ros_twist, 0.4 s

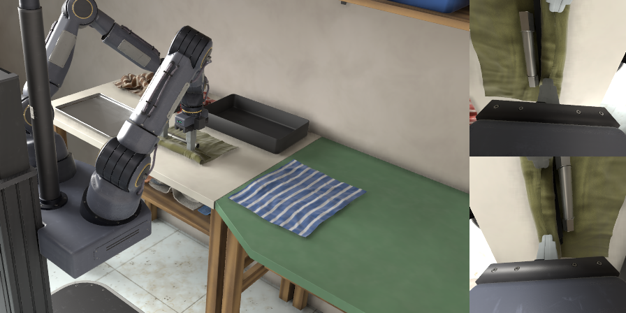R 463 -64 35, 0 -1 -100, 100 1 0, 0. L 465 63 35, 0 0 -100, -100 0 0, 0. Base. Camera -753 -1172 919, 70 53 -49, 63 -77 7

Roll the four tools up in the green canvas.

right_twist: {linear: {x: 0.049, y: 0.001, z: 0.002}, angular: {x: 0.00, y: 0.00, z: 0.00}}
right_gripper: {position: 0.000}
left_twist: {linear: {x: 0.049, y: -0.002, z: 0.001}, angular: {x: 0.00, y: 0.00, z: 0.00}}
left_gripper: {position: 0.000}
cmd_vel: {linear: {x: 0.000, y: 0.000}, angular: {z: 0.000}}
